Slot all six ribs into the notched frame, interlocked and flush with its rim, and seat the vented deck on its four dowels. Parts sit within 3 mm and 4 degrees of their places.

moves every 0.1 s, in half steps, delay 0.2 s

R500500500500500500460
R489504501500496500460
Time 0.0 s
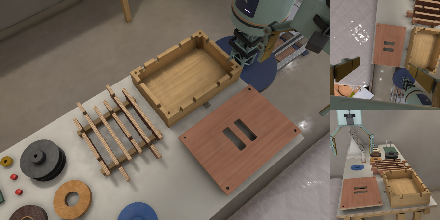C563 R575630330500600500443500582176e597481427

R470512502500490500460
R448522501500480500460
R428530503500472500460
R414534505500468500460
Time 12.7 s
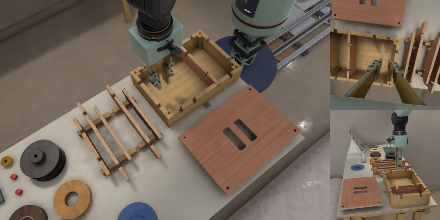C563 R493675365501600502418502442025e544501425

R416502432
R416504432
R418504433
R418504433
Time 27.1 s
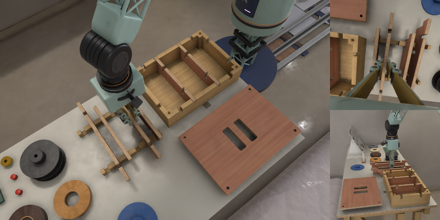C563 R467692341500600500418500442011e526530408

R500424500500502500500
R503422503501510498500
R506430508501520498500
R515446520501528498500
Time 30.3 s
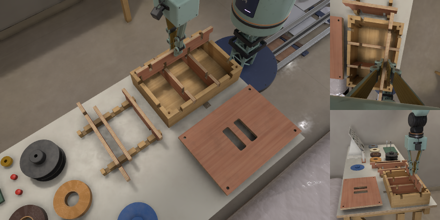C563 R508673399500600500443500582011e550487443

R500506500
R500510500
R500510500
R500510500
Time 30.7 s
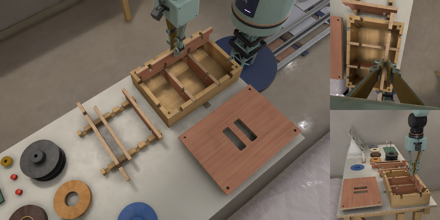C563 R508674399500600500443500582011e550487442

R500510500
R500510500
R500510500
R500510500
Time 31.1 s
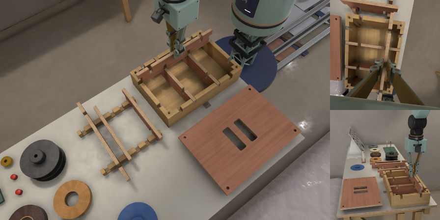C563 R508676399501600500442500582011e548489441

R500510500
R500510500
R500512500
R500512500
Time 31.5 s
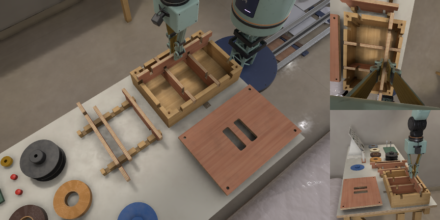C563 R508679399500600500442500582011e547490439

R500510500
R500510500
R500510500
R500510500
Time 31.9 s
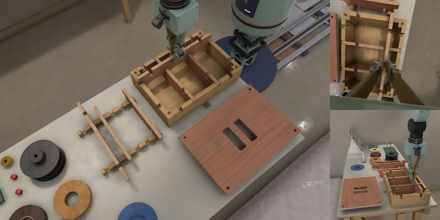C563 R508681399501600500443500582011e546492438

R500510500
R500510500
R500510500
R502510501
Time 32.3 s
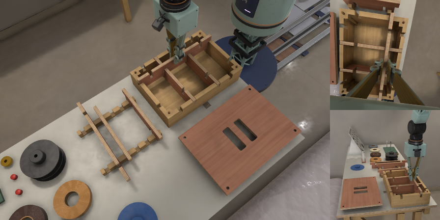C563 R508684399500600500442500582011e544493437

R500512500
R500510500
R500510500
R500510500
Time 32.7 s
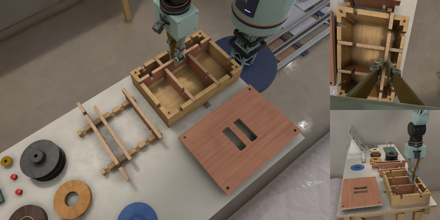C563 R508686399500600500442500582011e543495435

R500510500
R500506500
R500504500
hold
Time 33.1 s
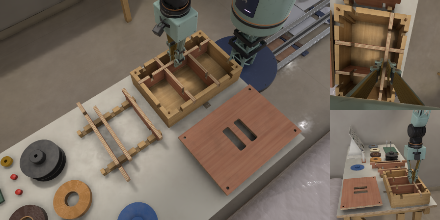C563 R508689399500600500442500582011e542497434

hold
R500500500
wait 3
R500500500500500500514
hold
hold
